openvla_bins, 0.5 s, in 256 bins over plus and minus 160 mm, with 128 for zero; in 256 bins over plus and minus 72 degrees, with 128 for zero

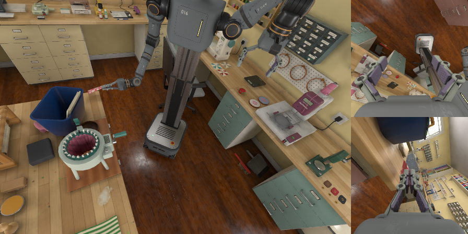R -502 -208 1114, -89 27 -37, -5 -86 -51, 1. L 306 -184 626, -18 61 77, -93 -36 7, 106. Camera 1756, 18 -61 -77

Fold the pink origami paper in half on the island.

120 166 151 148 123 137 0 128 128 128 128 128 128 255
